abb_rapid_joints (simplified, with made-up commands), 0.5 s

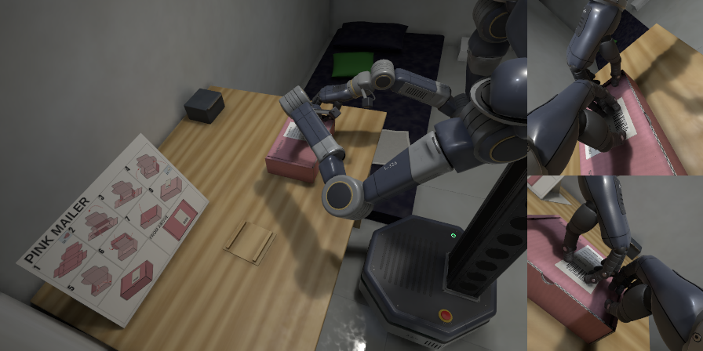R joints -12 1 -3 113 -2 -57 3, 494 -95 872, 34 8 -94, 92 20 35, 15, tips 15 32 124, 21 62 125, 4 63 125, -13 64 121, -28 66 110. L joints 20 57 -68 74 76 -71 -46, 500 -19 868, 2 0 -100, -4 100 0, 33, tips 12 -23 124, 21 -71 125, 4 -71 125, -12 -73 121, -27 -75 109. Torso joints 567. Base. Camera 230 743 1613, 36 -55 -76, -91 -40 -14
T_ROB_R: MoveAbsJ [-11.7,0.9,-2.7,113.0,-2.1,-56.7,2.5], v10, fine, tool0;
T_ROB_R: g_MoveTo 15.5;
T_ROB_R: Set_thumb [15.2,32.2,124.2];
T_ROB_R: Set_index [20.6,62.3,125.0];
T_ROB_R: Set_middle [4.2,63.0,125.0];
T_ROB_R: Set_ring [-12.6,64.1,121.2];
T_ROB_R: Set_little [-27.5,66.1,109.5];
T_ROB_L: MoveAbsJ [20.2,56.5,-67.8,74.4,76.5,-71.0,-46.1], v10, fine, tool0;
T_ROB_L: g_MoveTo 33.3;
T_ROB_L: Set_thumb [12.1,-22.7,124.2];
T_ROB_L: Set_index [20.9,-71.1,125.4];
T_ROB_L: Set_middle [4.3,-70.9,125.1];
T_ROB_L: Set_ring [-12.2,-73.1,121.5];
T_ROB_L: Set_little [-27.1,-74.9,109.4];
Set_torso [567.3];
Set_base [0.0,0.0,0.0];

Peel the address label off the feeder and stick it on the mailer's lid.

T_ROB_R: MoveAbsJ [-11.7,0.6,-2.8,112.2,-2.3,-55.9,2.7], v10, fine, tool0;
T_ROB_R: g_MoveTo 24.3;
T_ROB_R: Set_thumb [14.2,23.8,126.0];
T_ROB_R: Set_index [21.2,63.5,125.9];
T_ROB_R: Set_middle [4.2,63.1,124.8];
T_ROB_R: Set_little [-27.6,65.8,109.4];
T_ROB_L: MoveAbsJ [21.3,55.3,-68.6,76.7,75.6,-71.3,-44.9], v20, fine, tool0;
T_ROB_L: g_MoveTo 34.6;
T_ROB_L: Set_thumb [14.9,-22.0,124.6];
T_ROB_L: Set_index [21.1,-71.0,125.5];
T_ROB_L: Set_middle [4.4,-71.7,125.3];
T_ROB_L: Set_ring [-12.2,-73.0,121.5];
T_ROB_L: Set_little [-27.2,-74.8,109.4];
